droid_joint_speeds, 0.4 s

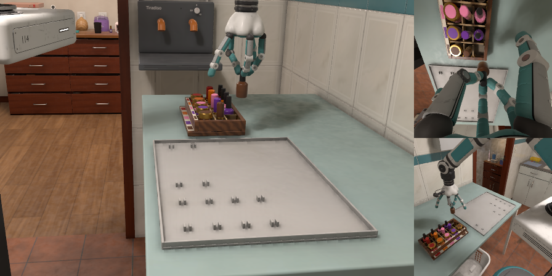R joints -32 42 88 0 49 69, 570 322 183, 0 0 -100, 80 -60 0, 10, tips 0 -12 147, 90 -30 145, 8 11 147, -8 11 147, -91 -30 145. Torso joints 858. Base. Camera 569 -847 394, -7 94 -33, 100 9 3

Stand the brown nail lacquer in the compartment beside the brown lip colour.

[-0.11, -0.02, 0.07, 0.00, -0.05, 0.10, 1.00, 0.000, 0.000, 0.000, 0.000, 0.000, 0.000, 0.000, 0.000, 0.000, 0.000, 0.000, 0.000, -0.002, 0.000, -0.001, 0.000, 0.000, 0.000, 0.000]
